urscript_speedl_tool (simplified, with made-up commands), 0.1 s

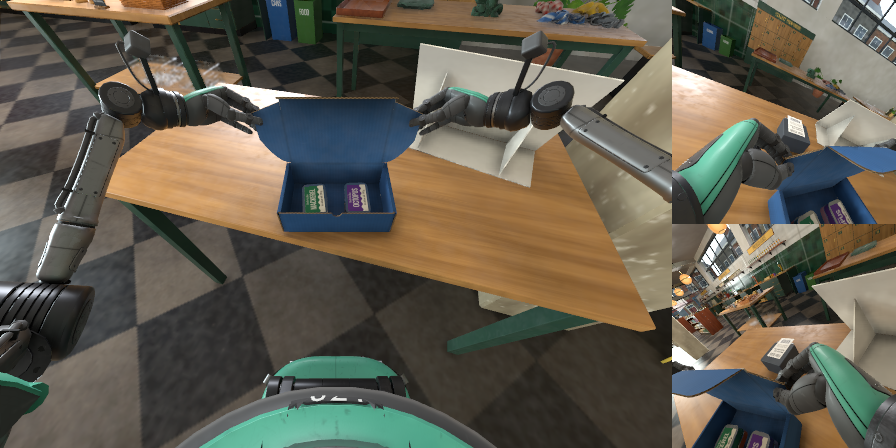R 172 267 473, -88 47 0, 1 1 100, 0, tips 16 37 124, 21 51 125, 4 51 125, -13 50 122, -28 50 110. L -173 266 475, 88 47 0, 0 -1 -100, 0, tips 16 -39 124, 21 -52 124, 4 -52 125, -13 -52 122, -28 -50 109. Base. Head 0 46. Camera 1263, 0 81 58, 100 0 0

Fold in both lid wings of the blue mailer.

right: speedl(in_tool([0.000, 0.000, 0.000, 0.00, 0.00, 0.00]), a=5)
right: rq_move(255)
right: set_thumb([0.000, 0.000, 0.000])
right: set_index([0.000, 0.000, 0.000])
right: set_middle([0.000, 0.000, 0.000])
right: set_ring([0.001, -0.013, -0.001])
right: set_little([0.000, 0.000, 0.000])
left: speedl(in_tool([0.000, 0.000, 0.000, 0.00, 0.00, 0.00]), a=5)
left: rq_move(255)
left: set_thumb([-0.006, 0.006, 0.014])
left: set_index([0.000, 0.000, 0.000])
left: set_middle([0.000, 0.000, 0.000])
left: set_ring([0.000, 0.000, 0.000])
left: set_little([0.000, 0.000, 0.000])
set_base([0.000, 0.000, 0.00])
set_head([0.00, 0.00])
